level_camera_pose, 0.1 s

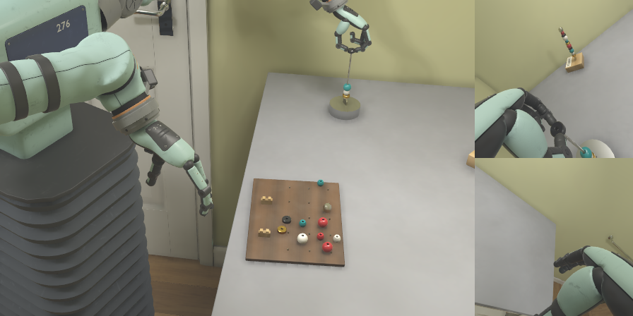R -81 566 682, 0 100 0, 84 0 -55, 81, tips 13 -10 103, 18 89 104, 3 90 105. L 285 702 1386, -4 98 -20, -98 0 18, 7, tips 15 -24 91, 15 -51 92, 6 -37 56. Base. Camera 875, 0 60 80, 100 0 0
R480642420500600500584500445081t500500500i500500500m500500500 L571676597496598480402500518007t500500500i500500500m500500500 B500500500

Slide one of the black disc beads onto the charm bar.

L571677596496598480402500518004t500498499i501503498
